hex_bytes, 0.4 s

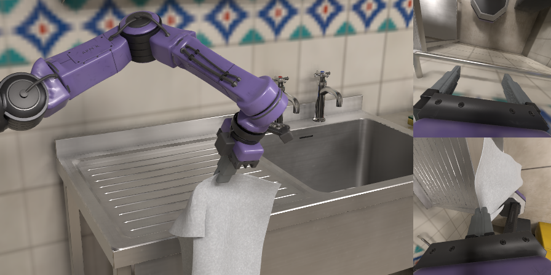R 34 482 1090, -33 87 36, 38 47 -80, 2. L -789 332 1419, 0 100 0, -90 0 -43, 94. Camera 683, 0 34 94, 100 0 0

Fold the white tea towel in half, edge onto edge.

7E582087882B7E0805F63800800800800800800000
